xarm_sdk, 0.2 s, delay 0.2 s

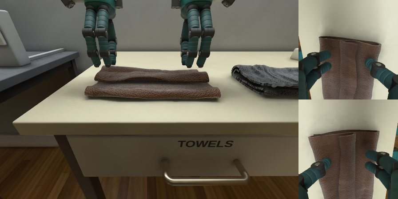R 487 -93 861, -21 -1 -98, -98 0 21, 59, tips 0 -39 146, 12 38 147, -12 38 147. L 492 97 861, -21 -1 -98, 98 -1 -21, 59, tips 0 38 146, 12 -38 147, -12 -38 147. Base. Head 0 30. Camera 185 0 928, 87 0 -50, 0 -100 0
right.set_servo_cartesian([487.1, -92.8, 861.3, 167.8, -0.4, -89.9])
right.set_gripper_position(400)
right.move_thumb(0.0, -38.9, 145.7)
right.move_index(11.5, 37.7, 146.6)
right.move_middle(-11.5, 37.5, 146.8)
left.set_servo_cartesian([492.1, 96.7, 861.1, -167.9, 0.8, 89.7])
left.set_gripper_position(398)
left.move_thumb(0.0, 38.3, 145.9)
left.move_index(11.5, -37.8, 146.7)
left.move_middle(-11.5, -37.8, 147.0)
base.move(0.0, 0.0, 0.0)
head.move(0.0, 29.9)

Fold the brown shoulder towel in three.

right.set_servo_cartesian([481.0, -92.1, 849.9, 167.8, -0.4, -89.9])
right.set_gripper_position(405)
right.move_thumb(0.0, -38.7, 145.7)
right.move_index(11.5, 37.5, 146.7)
right.move_middle(-11.5, 38.5, 146.9)
left.set_servo_cartesian([486.2, 94.8, 850.9, -167.9, 0.8, 89.8])
left.set_gripper_position(402)
left.move_thumb(0.0, 38.6, 146.0)
left.move_index(11.5, -38.3, 146.8)
left.move_middle(-11.5, -38.2, 147.0)
base.move(0.0, -0.1, 0.0)
head.move(0.1, 29.8)
